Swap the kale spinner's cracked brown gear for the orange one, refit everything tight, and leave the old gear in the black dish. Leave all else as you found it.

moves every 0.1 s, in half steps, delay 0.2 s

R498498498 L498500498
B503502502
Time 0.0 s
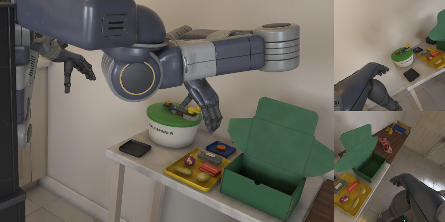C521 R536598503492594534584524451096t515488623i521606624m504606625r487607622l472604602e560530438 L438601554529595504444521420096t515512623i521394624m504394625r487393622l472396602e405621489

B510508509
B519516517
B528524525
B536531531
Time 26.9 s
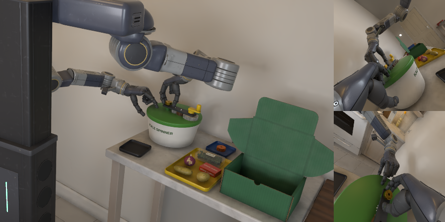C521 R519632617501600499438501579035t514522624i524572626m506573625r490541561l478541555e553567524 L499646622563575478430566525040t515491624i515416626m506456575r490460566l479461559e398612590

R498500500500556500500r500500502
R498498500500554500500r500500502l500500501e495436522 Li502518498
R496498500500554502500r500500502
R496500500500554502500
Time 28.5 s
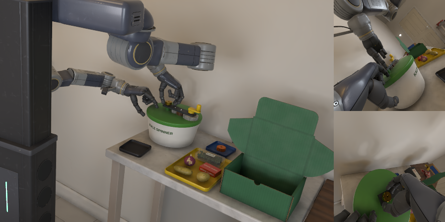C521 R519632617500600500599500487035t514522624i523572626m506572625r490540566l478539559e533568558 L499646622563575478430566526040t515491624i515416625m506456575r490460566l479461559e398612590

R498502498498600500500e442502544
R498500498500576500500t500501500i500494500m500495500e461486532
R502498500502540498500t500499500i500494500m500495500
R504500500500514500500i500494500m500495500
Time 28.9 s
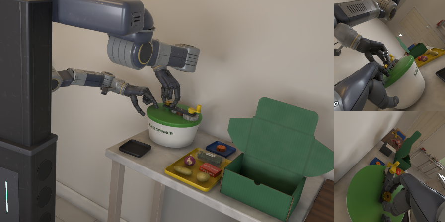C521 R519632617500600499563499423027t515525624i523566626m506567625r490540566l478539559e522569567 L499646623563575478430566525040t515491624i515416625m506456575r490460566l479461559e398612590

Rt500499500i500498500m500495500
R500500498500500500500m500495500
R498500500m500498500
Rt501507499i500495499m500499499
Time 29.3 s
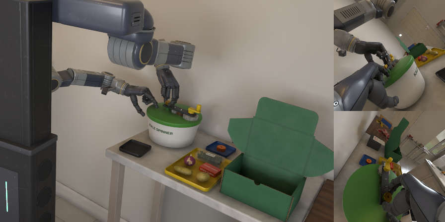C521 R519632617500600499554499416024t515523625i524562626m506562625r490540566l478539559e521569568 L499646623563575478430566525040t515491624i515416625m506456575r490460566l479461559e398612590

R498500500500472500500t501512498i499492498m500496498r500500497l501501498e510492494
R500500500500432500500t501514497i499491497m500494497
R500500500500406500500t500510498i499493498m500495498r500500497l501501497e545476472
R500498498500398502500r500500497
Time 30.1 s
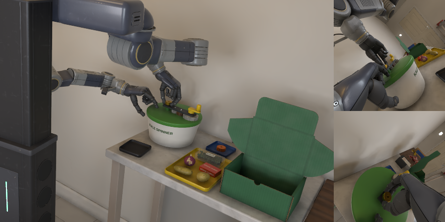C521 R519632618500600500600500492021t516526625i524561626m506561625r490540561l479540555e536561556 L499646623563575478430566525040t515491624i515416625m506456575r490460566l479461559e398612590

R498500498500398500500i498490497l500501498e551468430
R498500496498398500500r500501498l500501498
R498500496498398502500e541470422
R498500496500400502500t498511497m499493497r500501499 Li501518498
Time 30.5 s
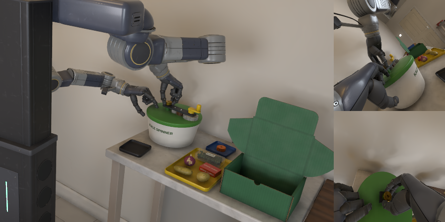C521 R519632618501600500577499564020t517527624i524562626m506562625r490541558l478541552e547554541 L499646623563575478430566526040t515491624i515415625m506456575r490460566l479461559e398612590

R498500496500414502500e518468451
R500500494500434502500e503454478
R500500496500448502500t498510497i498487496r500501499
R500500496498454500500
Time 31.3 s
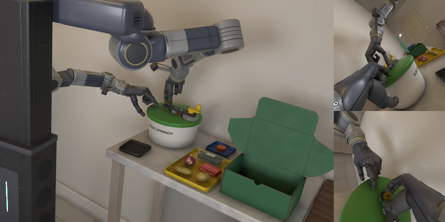C521 R519632618501600500482500598020t515528624i524563626m505563626r490542556l478541551e552545528 L499646623563575478430566526040t515491624i515415625m506456575r490460566l479461559e398612590

R504500496498454502500
R502500496498442500500e492596500
R502500496498424500500
R504500496498410502500
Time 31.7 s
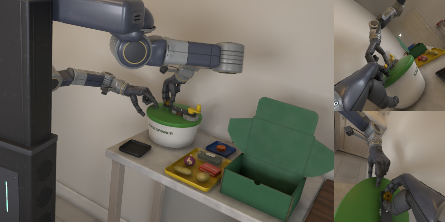C521 R519632618501600500448500585020t514528624i524563626m505563626r490542556l478541551e553565524 L499646622563575478430566526040t515491624i515415625m506456575r490460566l479461559e398612590

R504500496496402502500
R504500496496400500500
R504500496498398500500e445486606
R504498498498420502500t500505498i499494498m500496498
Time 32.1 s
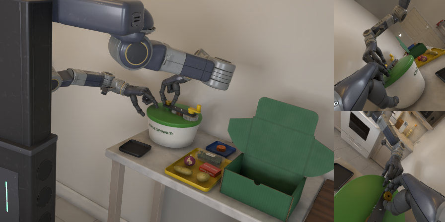C521 R519632618501600500406501533020t514527624i524562626m505563626r490542556l478541551e546572539 L499646622563575478430566525040t515491624i515415625m506456575r490460566l479461559e398612590

R504498498498456500500t501500500i500501500m500500501
R504500498498506500500t500499500i500502500m500502500 Li501520499
R504500496498560500500t500498500i500503500m500503500
R504500496498594500500t500497500i500503500m500504500e552512410 Li502520499
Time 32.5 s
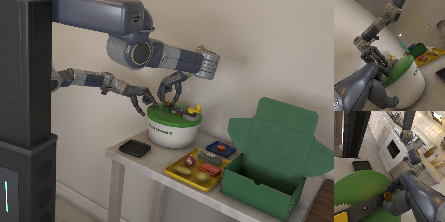C521 R519632618500600501401501486023t514526624i524563626m505564626r490542556l478541551e540571549 L499646623563575478430566526040t515491624i515415625m506456575r490460566l479461559e398612590

R502498498500604500500t500494500i499509499m500507499r500499502l500500501
R500500500500602502500t501498500i499508499r500497503l500499504e538496414
R498498502500594502500i499505499m501503499r500499506l500499503
R498498502500586502500i501500500m501500500r500499504l501498505e522454457
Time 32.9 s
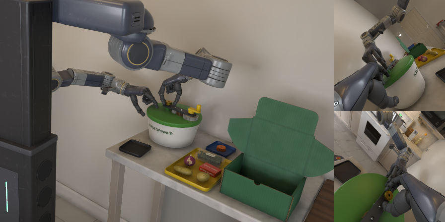C521 R519632617501600500414501551034t514522624i524570626m505571626r490542557l478541552e550572529 L500646622563575478430566525040t515491624i515416626m506456575r490460566l479461559e398612590

R498498500502572500500i500498500r500500503l501500503
R498500500502560500500r500500502l500500503
R498500500500554500500i500499500r500500502l500500502e502440510
R498498500500554502500r500500502e495432524
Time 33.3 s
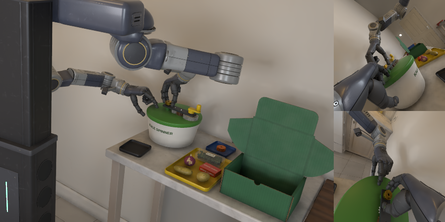C521 R519632617501600500457501590035t515522624i524572625m506572625r490540562l479540557e554561523 L499646622563575478430566525040t515491624i515416626m506456575r490460566l479461559e398612590

R498498500500554502500r500500502
R496500500500554500500r500500502
R498500502500554500500l501499501
R498500502502564500500 Li501519498
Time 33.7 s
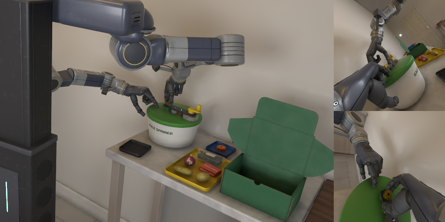C521 R519632617500600499496501600034t515522624i524571625m506572625r490540565l478540559e553551526 L499646623563575478430567525040t515491624i515416626m506456575r490460566l479461559e398612590

R500500500500582500500e484534543
R500498502500596500500
R500498502500602498500e463526580 Li502518499
R500500502500604498500
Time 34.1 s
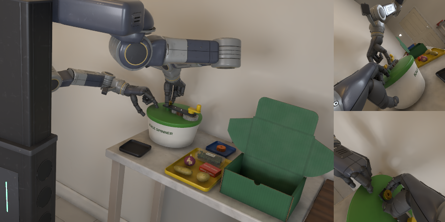C521 R519632617500600499548501588034t515522624i524571625m506572625r490540566l479539560e550558535 L500646622563575478430566525039t515491624i515417625m506456575r490460566l479461559e398613590

R498500502500602498500e446532582 Li502517499
R498500498500602500500e443530576
R498500498498604500500
R498502498498604500500e437530561
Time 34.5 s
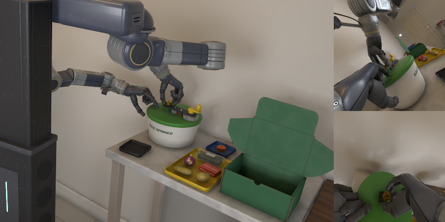C521 R519632618500600501596499530034t515522624i524571625m506572625r490540566l479539560e540564551 L499646623563575478430566525040t515491624i515416626m506456575r490460566l479461559e398612590

R498502498500602500500 Li501518498
R498500500500600500500t500504500i500495500m500495500
R498502498500600500500e444506544
R500500498500584500500i500495500m500495500e459484534
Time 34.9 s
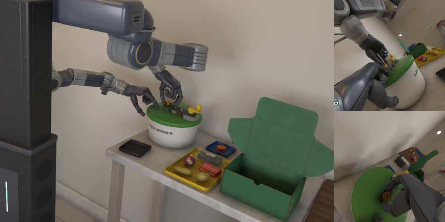C521 R519632617500600500588500453034t515523624i524571625m506572625r490540566l479539560e527571563 L499646623563575478430566525040t515491624i515416625m506456575r490460566l479461559e398612590

R502498500500548500500t500498500i500495500m500495500
R502498500500518500500i500495500m500495500
Ri500495500m500495500
Ri500495500m500495500
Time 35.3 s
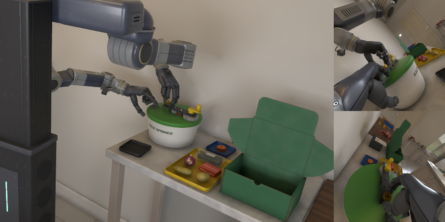C521 R519632617500600500555499416026t514524624i524564625m506564625r490540566l479539560e521569567 L499646623563575478430566526040t515491624i515415625m506456575r490460566l479461559e398612590

Ri500499500m500499500 Li502518499
Rt501506500i499497499m500498499r500500499l500500499
R498502500500480500500t501512498i499495498m500496498r500500497l500500498e506490498
R498500500500440500500t501515497i498493497m499493497l501500497
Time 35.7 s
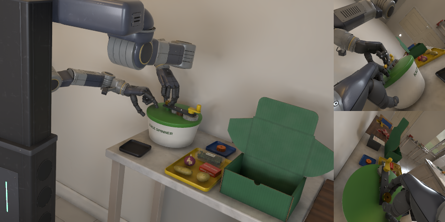C521 R519632617500600500554500416024t515523624i524561626m506561626r490540566l479539560e521569567 L499646622563575478430566525040t515491624i515416625m506456575r490460566l479461559e398612590

R500500500500410500500t501513497i499492497r500500497
R500500500500400500500t500514497i498490497m500492497r500500497l501500497e547474468
R500500498500398500500r500500497
R498500498500398500500r500500497l500500498e554470452
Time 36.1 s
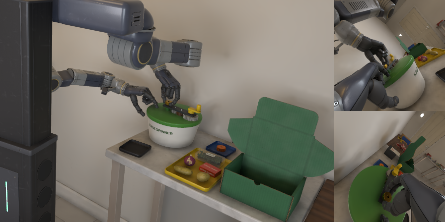C521 R519632617501600500592500460020t516526624i524561625m506560625r490540562l480539556e529564562 L499646623563575478430566525040t515491624i515415625m506456575r490460566l479461559e398612590

R498500498498400500500r500500497l500500498
R498500498498400500500e553464440 Li501519499
R496500498498398502500t498514496r499501498l500501498
R496500496498398502500e551472420
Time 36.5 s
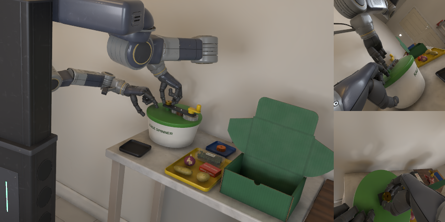C521 R519632618501600500593499536020t517526624i524561626m507560625r491540559l479539553e541557550 L499646623563575478430566525040t515491624i515415625m506456575r490460566l479461559e398612590

R496500496500398502500t497513497i499490497e543472420
R498500496500398502500r500501499l500501499
R498500494500408502500e523468441
R498502494500430502500e505456474
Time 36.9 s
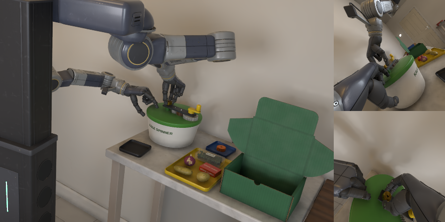C521 R519632618501600499541500591020t516527624i525562626m507562626r490541557l479540552e551551534 L499646623563575478430566526040t515491624i515415625m506456575r490460566l479461559e398612590

R498502496500448500500t497510497i497488496m499489496r500502499l500501499
R500502496498454500500
R500502494498456502500
R502500496498456502500
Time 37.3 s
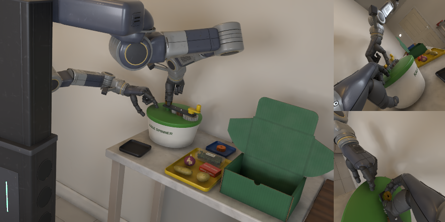C521 R519632618501600500496500600020t514528624i524563626m506563626r490543556l478541551e551543530 L499646623563575478430566526040t515491624i515415625m506456575r490460566l479461559e398612590

R502500496498456500500t501510498m500490496e515562477 Li501520499
R502500496498456500500t501510497m499489495e515590473
R504502494498456502500
R502500496498444502500e496598490
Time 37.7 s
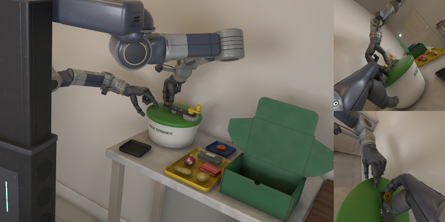C521 R519631618502600500463500593020t514527624i524562626m506562626r490543556l478542551e554554525 L499646622563575478430566526040t515491624i515415626m506456575r490460566l479461559e398613590

R502500496498426502500e483600515 Li501520498
R504500494498412502500
R504500494496404500500
R504500496496400500500e458502596
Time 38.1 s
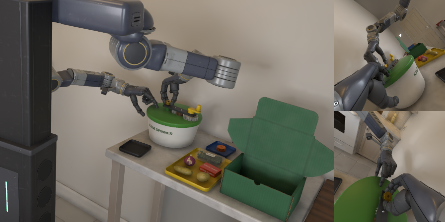C521 R519632618501600501421500561020t514527624i524562626m505562626r490543556l478542551e551571528 L499646622563575478430566526040t515491624i514416625m506456575r490460566l479461559e398612590

R504500496496398502500
R504500496498412502500t500507499i499494499m500494498 Li502520498
R504498496498448500500t500501500i500499500m500499500
R504500496498496500500t500499500i500502500m500502500e495490512
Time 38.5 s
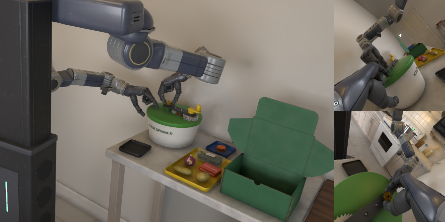C521 R518632617500600501400500493020t514526624i524562626m505562625r490543556l478542551e541571548 L499646622563575478430566526040t515491624i514416625m506456575r490460566l479461559e398612590

R504500496498550500500t500498500i500503500m500503500
R504500496498588500500t500497500i500503500m500503500 Li502519498
R502500498498604500500t500495500i500507500m500507500r500499501l500499501e548510402
R502500500500604502500t501497500i499508499m500506499r500497503
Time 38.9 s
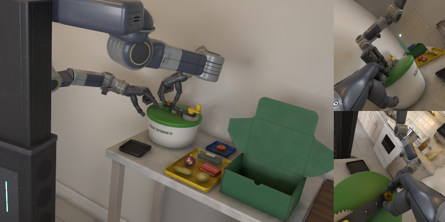C521 R519632617501600500402501520027t514524624i524565626m505567626r490543556l478542551e546572540 L500646622563575478430566526040t515491624i515416625m506456575r490460566l479461559e398612590

R500498502500596502500t501500500m501504499r500498506l501498505e529486427
R496498502500588502500t501501500i500501499m501501499r500499504l501499504e522460453
R496498502502574500500i500499500m501499500r500500503e517442471
R498500500502560500500r500500502l500500502
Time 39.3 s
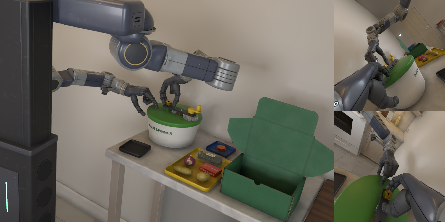C521 R520632617501600499440501580036t515522624i524573625m506573625r490540561l479539555e553567524 L500646622563575478430566526039t515491624i515416625m506456575r490460566l479461559e398612590

R498500500500556500500r500500502 Li502518499
R498498502500554502500r500500502l500500502e497432518
R496498500500554502500r500500502
R498500500500554500500r500500502l500500502
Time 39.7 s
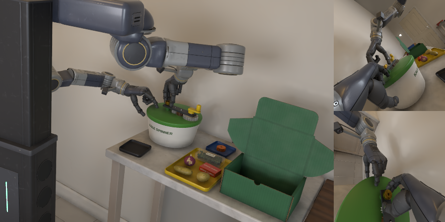C521 R519632617501600500479501598034t515523624i524571625m506572625r490540564l478539557e554554524 L500646622563575478430566525040t515491624i515416625m506456575r490460566l479461559e398612590

R498500500500554500500r500500502
R498500502500562500500
R500500502502578500500l501500501e486530539 Le502500498
R500498502502592500500
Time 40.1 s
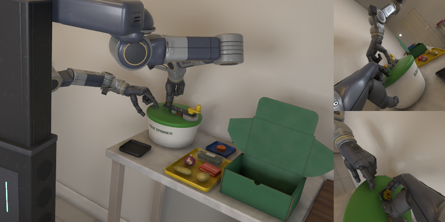C521 R519632617500600499521501598034t515523624i524571625m506572625r490540566l478539559e553554528 L499646622563575478430566525040t515491624i515416625m506456575r490460566l479461559e398612590

R498498502500600498500e465530579
R500500502500604498500
R500500502500604500500e448532582
R498502498498602500500
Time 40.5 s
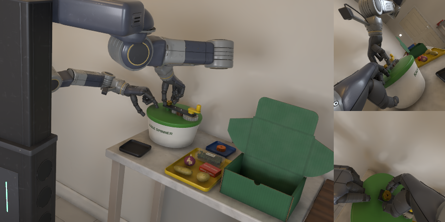C521 R519632617500600500581499559034t515523624i523571625m507572625r490540566l479539560e546560543 L499646623563575478430566525040t515491624i515416625m506456575r490460566l479461559e398613590

R498502498498602500500e441528570
R498502498498604500500
R498500498500602500500e440526555
R498502498500602500500t500504500i500495500m500495500
